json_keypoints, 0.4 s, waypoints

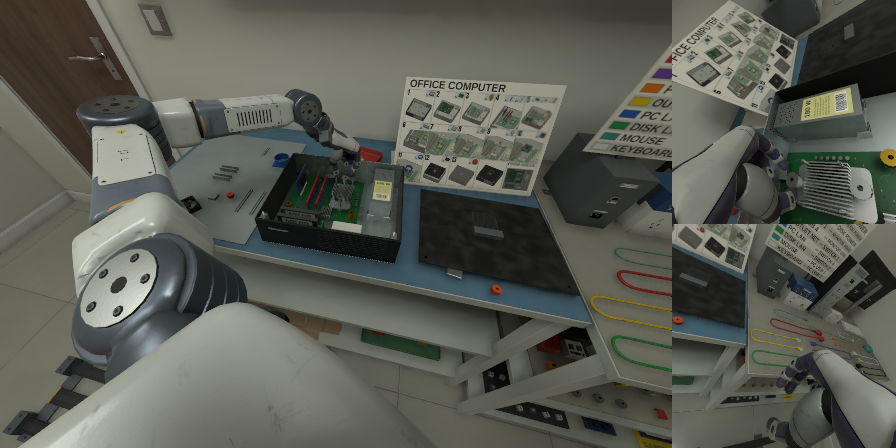R 423 -268 187, 0 0 -100, 100 0 0, 37, tips 15 20 124, 24 73 125, 6 73 125, -10 40 66, -22 39 60. L 537 453 75, -1 0 -100, -92 39 0, 13, tips 12 -27 124, 15 -67 126, 6 -44 73, -10 -41 66, -21 -40 58. Base. Head 45 48. Camera 105 56 507, 47 48 -74, 71 -70 0
{"right": {"points": [423.4, -267.8, 306.5, 394.3, -267.8, 186.6, 451.7, -267.8, 186.4], "thumb": [14.5, 20.4, 124.0], "index": [23.9, 72.6, 125.2], "middle": [6.4, 72.9, 125.1], "ring": [-9.9, 40.0, 66.0], "little": [-21.6, 39.0, 59.6]}, "left": {"points": [537.4, 453.3, 195.2, 521.5, 459.5, 75.3, 551.9, 446.5, 75.1], "thumb": [12.3, -27.4, 124.0], "index": [15.1, -67.4, 125.7], "middle": [6.5, -43.6, 72.7], "ring": [-10.0, -40.7, 65.6], "little": [-21.5, -39.7, 58.4]}, "base": [0.0, 0.0, 0.000], "head": [0.789, 0.837]}

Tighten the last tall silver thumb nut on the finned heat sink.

{"right": {"points": [423.2, -268.1, 306.4, 394.1, -268.2, 186.5, 451.5, -268.2, 186.3], "thumb": [14.6, 20.3, 124.0], "index": [23.7, 72.8, 125.0], "middle": [6.4, 73.1, 125.2], "ring": [-10.0, 40.2, 65.5], "little": [-21.3, 39.1, 59.3]}, "left": {"points": [536.8, 452.0, 195.1, 520.5, 447.2, 75.2, 553.1, 455.5, 75.1], "thumb": [16.5, -26.3, 124.7], "index": [14.8, -66.3, 125.7], "middle": [6.4, -43.7, 73.0], "ring": [-10.0, -40.7, 65.7], "little": [-21.3, -38.6, 59.8]}, "base": [0.1, -0.1, 0.000], "head": [0.787, 0.837]}
